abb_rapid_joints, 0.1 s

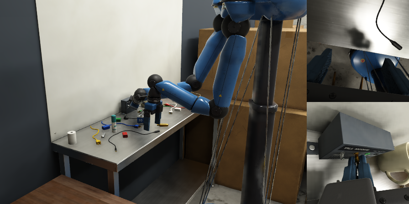R joints -11 19 66 -59 -78 29, 607 -301 51, 33 -78 -53, -29 -61 73, 8. L joints -15 2 113 1 -110 170, 437 119 82, 7 -3 -100, -42 -91 0, 94. Torso joints 802. Base. Camera 277 1482 606, 11 -95 -28, -99 -11 0
T_ROB_R: MoveAbsJ [-11.2,18.6,66.1,-58.7,-77.5,28.8], vmax, fine, tool0;
T_ROB_R: g_MoveTo 7.6;
T_ROB_L: MoveAbsJ [-14.5,2.0,112.6,0.8,-110.4,169.9], vmax, fine, tool0;
T_ROB_L: g_MoveTo 94.0;
Set_torso [802.2];
Set_base [0.0,0.0,0.0];

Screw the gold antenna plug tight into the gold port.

T_ROB_R: MoveAbsJ [-10.9,18.1,67.6,-57.1,-77.3,28.3], vmax, fine, tool0;
T_ROB_R: g_MoveTo 0.0;
T_ROB_L: MoveAbsJ [-14.5,2.0,112.6,0.9,-110.4,169.8], vmax, fine, tool0;
Set_base [0.1,0.0,0.0];
